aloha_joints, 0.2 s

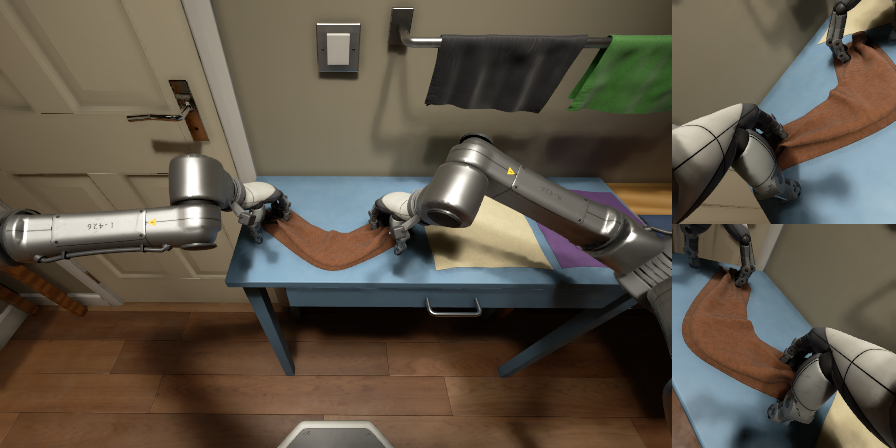R joints 46 51 -41 121 -132 79 -139, 534 -114 839, 0 0 -100, 91 41 0, 65, tips 12 11 134, 25 92 135, 6 92 136, -11 91 131. L joints 54 63 -68 132 40 -62 58, 564 148 839, 0 0 -100, -86 50 -1, 68, tips 12 -10 134, 24 -94 135, 6 -94 136, -11 -92 132. Torso joints 633. Base. Head 0 48. Camera 134 0 1330, 67 0 -75, 0 -100 0
[0.938, 1.096, -1.191, 2.297, 0.694, -1.083, 1.015, 0.66, 0.012, -0.010, 0.134, 0.024, -0.094, 0.135, 0.006, -0.094, 0.136, -0.011, -0.092, 0.132, 0.801, 0.887, -0.718, 2.109, -2.298, 1.382, -2.418, 0.63, 0.012, 0.011, 0.134, 0.025, 0.092, 0.135, 0.006, 0.092, 0.136, -0.011, 0.091, 0.131, 0.633, 0.000, 0.000, 0.000, -0.001, 0.837]

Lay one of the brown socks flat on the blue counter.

[0.953, 1.105, -1.184, 2.308, 0.718, -1.089, 1.011, 0.65, 0.012, -0.010, 0.134, 0.025, -0.093, 0.135, 0.006, -0.093, 0.136, -0.011, -0.092, 0.132, 0.815, 0.896, -0.710, 2.112, -2.273, 1.387, -2.426, 0.62, 0.013, 0.011, 0.134, 0.025, 0.092, 0.135, 0.006, 0.092, 0.135, -0.011, 0.092, 0.131, 0.633, 0.000, 0.000, 0.000, -0.001, 0.836]
